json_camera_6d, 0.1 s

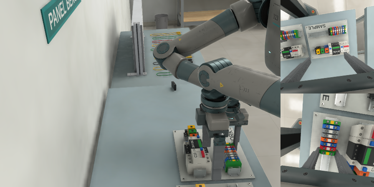R 341 214 1244, 6 88 47, -100 5 3, 55. L 198 181 882, 6 88 47, 0 47 -88, 128. Base. Camera 834, -6 -88 -47
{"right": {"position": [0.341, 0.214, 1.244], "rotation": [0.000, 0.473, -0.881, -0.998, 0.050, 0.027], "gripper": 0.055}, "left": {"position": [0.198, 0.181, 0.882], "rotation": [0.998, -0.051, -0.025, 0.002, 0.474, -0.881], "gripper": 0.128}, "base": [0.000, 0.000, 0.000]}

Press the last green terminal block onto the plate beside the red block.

{"right": {"position": [0.342, 0.228, 1.253], "rotation": [-0.001, 0.472, -0.881, -0.998, 0.049, 0.027], "gripper": 0.045}, "left": {"position": [0.198, 0.181, 0.882], "rotation": [0.998, -0.051, -0.025, 0.002, 0.474, -0.881], "gripper": 0.128}, "base": [0.000, 0.000, 0.000]}
